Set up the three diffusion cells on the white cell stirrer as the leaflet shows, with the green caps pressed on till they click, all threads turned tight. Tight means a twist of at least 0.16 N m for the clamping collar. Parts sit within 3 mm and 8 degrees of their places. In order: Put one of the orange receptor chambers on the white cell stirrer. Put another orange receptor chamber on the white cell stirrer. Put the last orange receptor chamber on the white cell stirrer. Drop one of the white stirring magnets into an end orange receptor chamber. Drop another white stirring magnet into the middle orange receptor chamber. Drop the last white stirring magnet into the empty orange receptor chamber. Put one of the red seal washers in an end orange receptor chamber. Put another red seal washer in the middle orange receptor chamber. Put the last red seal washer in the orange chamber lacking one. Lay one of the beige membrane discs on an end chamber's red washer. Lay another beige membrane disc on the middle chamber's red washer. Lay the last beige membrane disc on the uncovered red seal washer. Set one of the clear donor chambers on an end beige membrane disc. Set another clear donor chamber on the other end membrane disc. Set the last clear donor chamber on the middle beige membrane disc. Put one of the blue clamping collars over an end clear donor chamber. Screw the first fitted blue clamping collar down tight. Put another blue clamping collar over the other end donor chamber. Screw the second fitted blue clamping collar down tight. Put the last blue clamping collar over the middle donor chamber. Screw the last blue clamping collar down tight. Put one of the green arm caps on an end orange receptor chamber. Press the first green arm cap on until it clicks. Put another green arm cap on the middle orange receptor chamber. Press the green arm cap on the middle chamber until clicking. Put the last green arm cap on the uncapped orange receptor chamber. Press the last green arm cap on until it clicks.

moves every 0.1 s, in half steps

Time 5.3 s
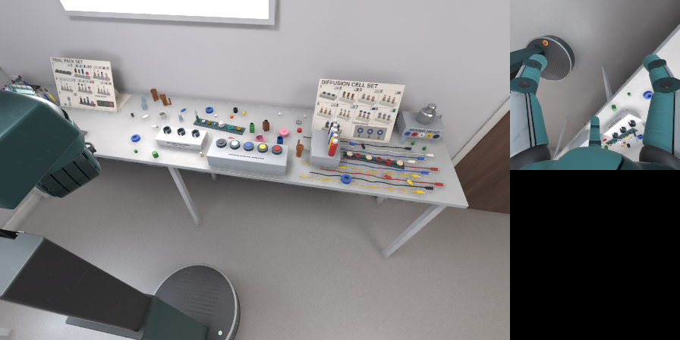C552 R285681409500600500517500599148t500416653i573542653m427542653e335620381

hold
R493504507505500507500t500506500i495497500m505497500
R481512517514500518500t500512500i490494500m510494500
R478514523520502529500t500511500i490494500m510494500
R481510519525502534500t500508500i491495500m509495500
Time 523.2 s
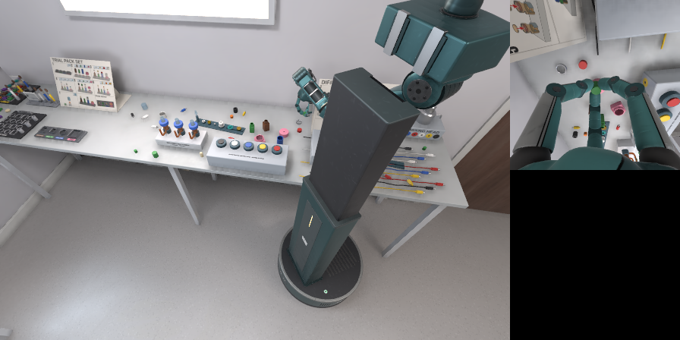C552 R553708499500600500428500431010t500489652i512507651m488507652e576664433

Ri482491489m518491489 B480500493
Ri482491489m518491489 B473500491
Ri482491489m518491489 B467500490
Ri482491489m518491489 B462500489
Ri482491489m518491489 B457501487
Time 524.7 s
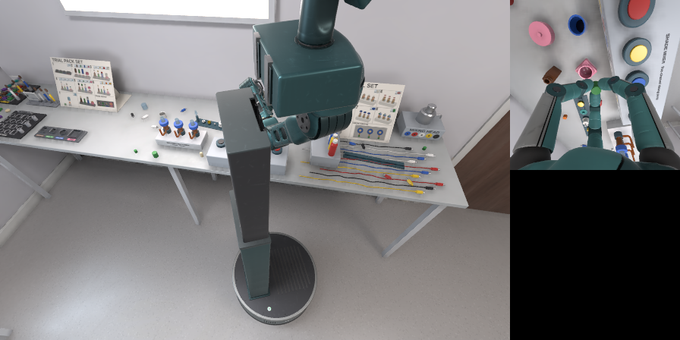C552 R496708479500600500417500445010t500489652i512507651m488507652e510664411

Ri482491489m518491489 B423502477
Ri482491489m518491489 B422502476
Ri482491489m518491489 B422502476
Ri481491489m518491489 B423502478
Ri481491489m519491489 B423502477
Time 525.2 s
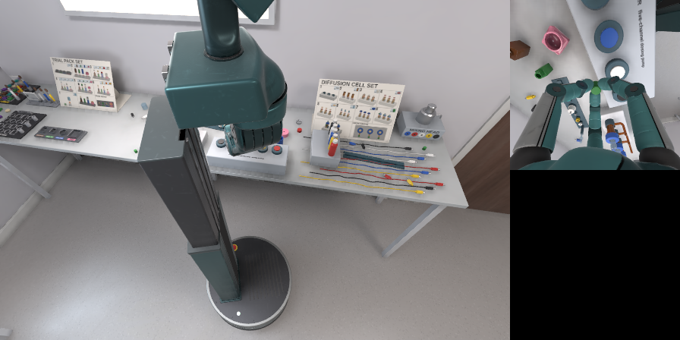C552 R466708473500600500412500452010t500489652i512507651m488507652e475664404

Ri482491489m519491489 B425502478
Ri482491489m519491489 B427501479
Ri482491489m519491489 B429501480
Ri482491489m519491489 B433501479
Ri482491489m519491489 B436501479
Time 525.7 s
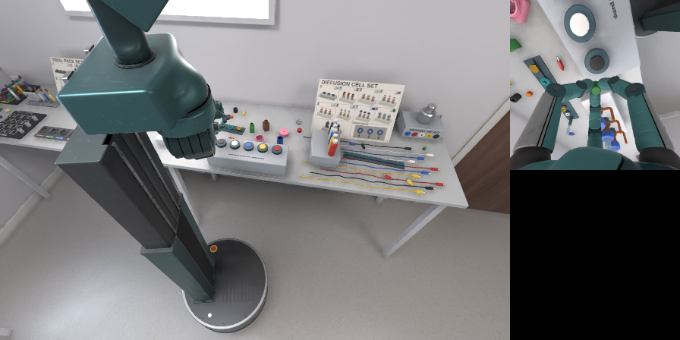C552 R439708470500600500409500459010t500488652i512507651m488507652e442664400

Ri482491489m519491489 B440501481
Ri482491489m519491489 B444501483
Ri482491489m519491489 B447501484
Ri482491489m519491489 B452501486
Ri482491489m519491489 B457501487
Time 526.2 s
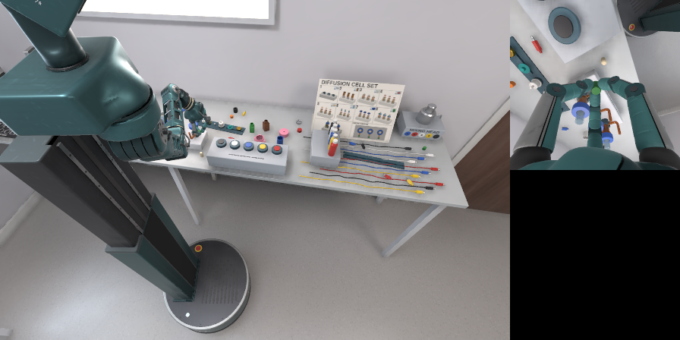C552 R419708469500600500407500464010t500488652i512507651m488507652e417664399

Ri482490489m519491489 B463501489
Rm519491489 B469501491
Rm519491489 B475500494
Rm519491489 B480500495
R502500501m519491489 B486500496
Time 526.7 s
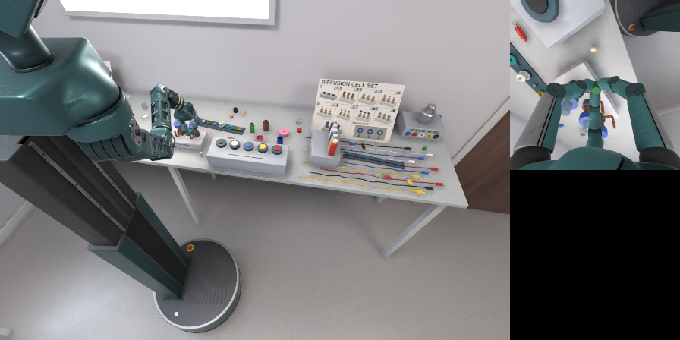C552 R408708469500600500406500467010t500488652i512507651m488507652e403664399

Rm519491489 B492500496
R502500501m519491489
Rm519491489
Rm519491489
Ri482490488m519491489
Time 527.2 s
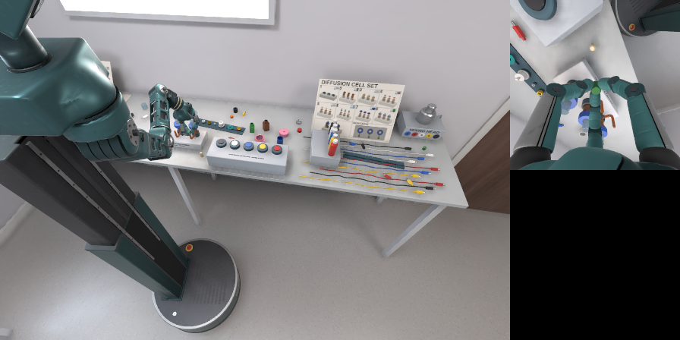C552 R408708469500600500405500467010t500488652i512507651m488507652e401664399

Ri482490488m519491489
Ri482491489m519491489
Ri482491489m519491489
Ri482491489m519491489
Ri482491489m519491489
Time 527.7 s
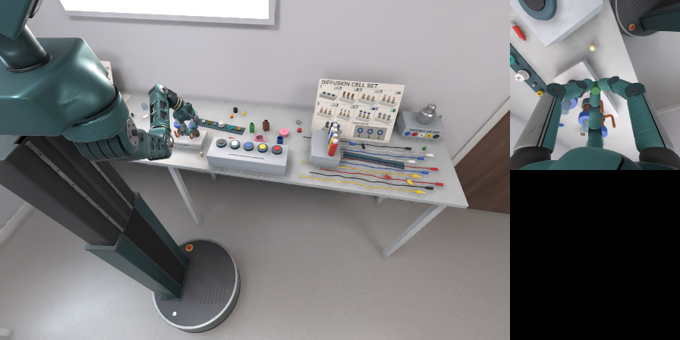C552 R408708469500600500405500467010t500488652i512507651m488507652e401664399

Ri482491489m519491489
R499498502i482491489m519491488
R493494517i482491489m519491488
R486488536500498500500i482491489m519491488
R482490549500496500500i482491489m519491489
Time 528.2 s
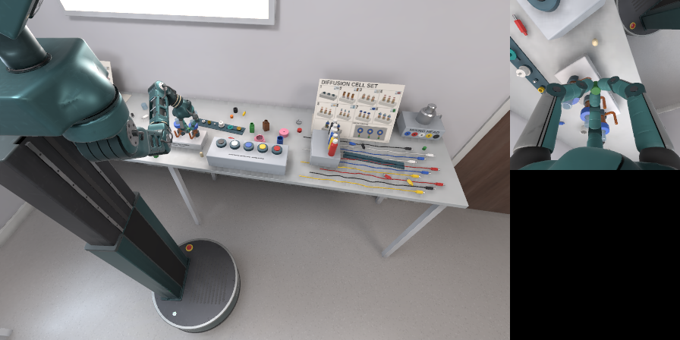C552 R406707473500600500406500467010t500488652i512507651m488507652e400661402

R482496551i482491490m519491489
R486510538500498500500i482491490m519491489
R492518523i482491489m519491489
R498516508i482491489m519491489
R499506502i482491489m519491489
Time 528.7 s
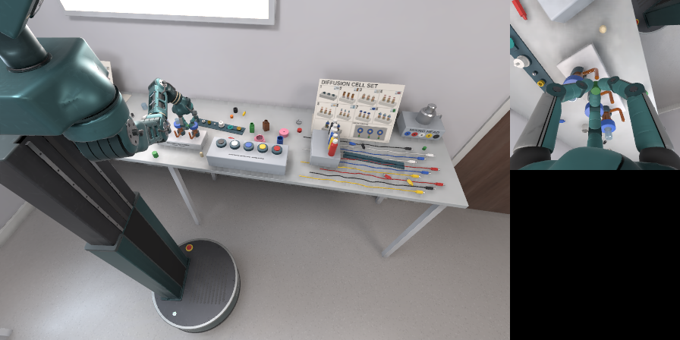C552 R403709481500600500406500465010t500488652i512507651m488507652e399653410

Ri482491489m519491489
Ri482491489m519491489
R500502500i482491489m519491489
R496518501i482491489m519491489
R491538502i482491489m519491489
R491542502i482491489m519491489
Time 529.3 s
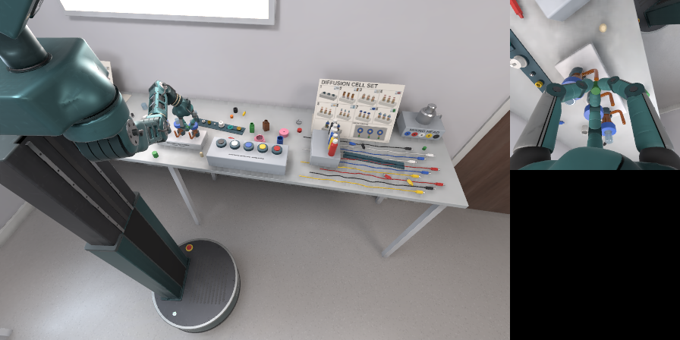C552 R403713481500600500406500465010t500488652i512507651m488507652e398653410

R496534501i482491489m519491489
R498518499i482491489m519491489
R500506500i482491489m519491489
Ri482491489m519491489
Ri482491489m519491489
Ri482491489m519491489
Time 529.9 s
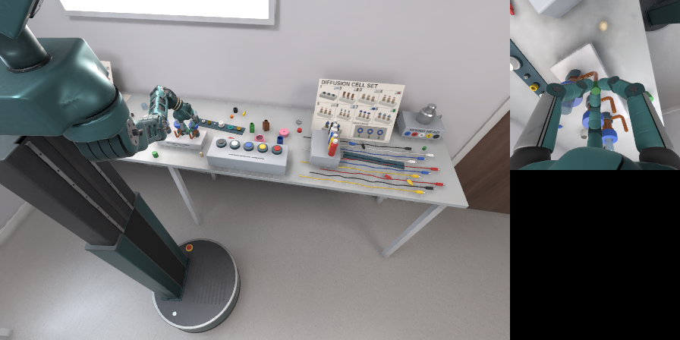C552 R402718481500600500406500465010t500488652i512507651m488507652e398652411

R500504500i482491489m519491489
R500510500501500498500i482491489m519491489
R500512500i482491489m519491489
R500512500i482491489m519491489
R500508500i482491489m519491489
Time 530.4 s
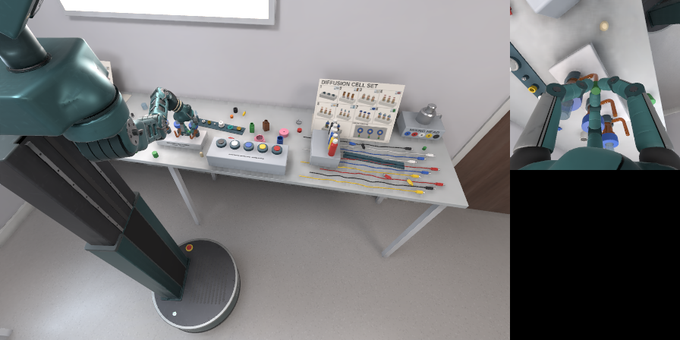C552 R402720481501600500406501465010t500488652i512507651m488507652e397651411

R502508501i482491489m519491489
R501508502i482491489m519491489
R501508502i482491489m518491489
R501510504t500512494m518491489
R501512504m518491489
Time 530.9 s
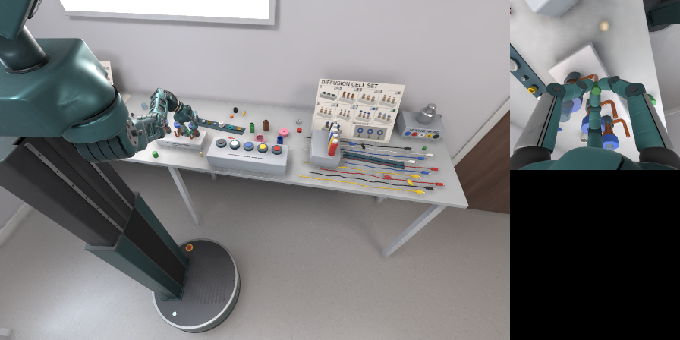C552 R402721481501600500406501465010t500489652i512507651m488507651e397650412

R501502502
hold
hold
Ri481490488m518491489
Ri482490489m518491489
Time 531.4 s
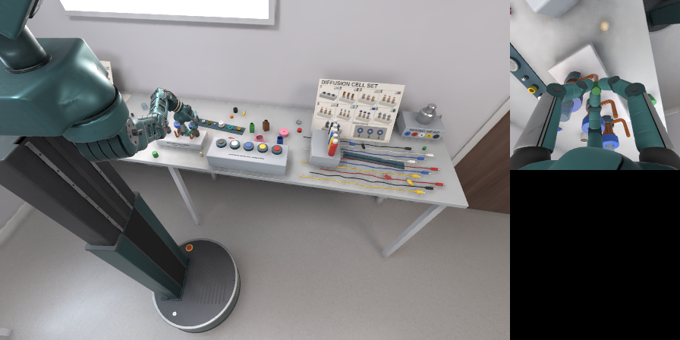C552 R402721481501600500406501465010t500489652i512507651m488507651e397651412

Ri482490489m518491489
Ri482490489m518491489
R499502502m518491489
Rm518491489
Rm518491489
Rm518491489
Rt500510495i484492491m516492491
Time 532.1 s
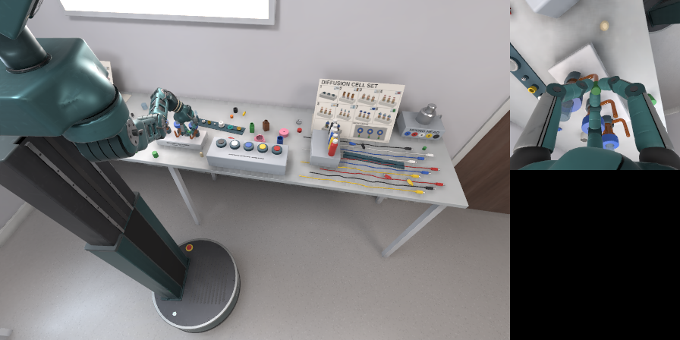C552 R402721481501600500406501465010t500489652i512507651m488507651e397651411

Rt500504498i493496497m507497497
Rt500499500i501500500m499500500
Rt500499500
Rt500498500i501501500m499501500
Rt500498500i501501500m498501500
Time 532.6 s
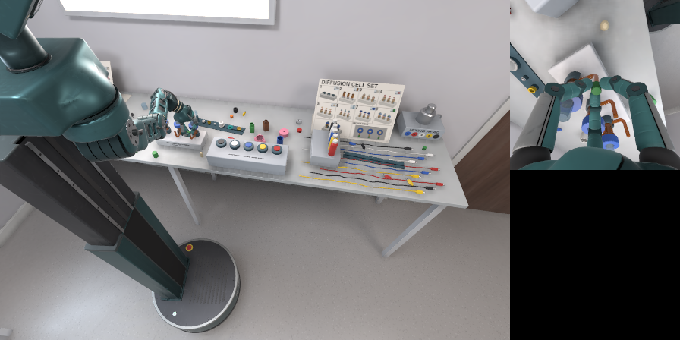C552 R402721481501600500406501465015t500486652i515508652m486508652e397651412

Rt500495500i503502500m496502500
Rt500494500i504503500m496502500
hold
Ri501501500
Rm499500501
R502498501
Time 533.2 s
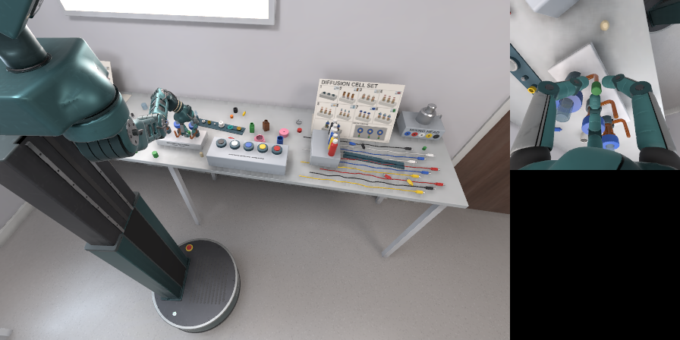C552 R402721481501600500406501465025t500480652i518511652m482510652e397651412

hold
R501490498i500500501
R497480497
R495474496499500502500
R495474496
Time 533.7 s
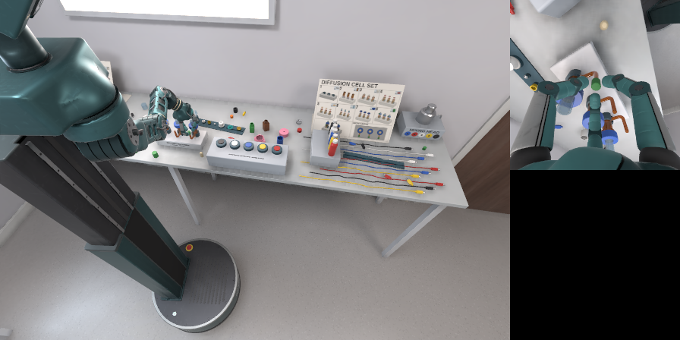C552 R402717481500600500406500465025t500480652i519511653m482510653e397652411

R499484498
hold
R500498500
hold
Rt500501501i498499500m502499500
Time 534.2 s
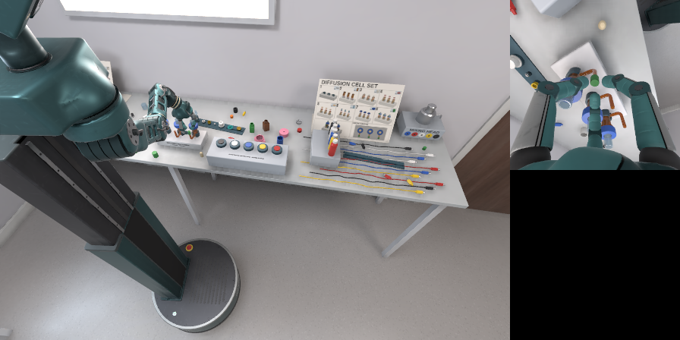C552 R401715481500600500406500465025t500480652i518511653m482510653e397652410

Rt500504501i495497500m505497500
R502500501t500505500
R501502502t500506500i495497500m505497500
Rt500506500i495497500m505497500
R500502500t500501499i498499499m502499499
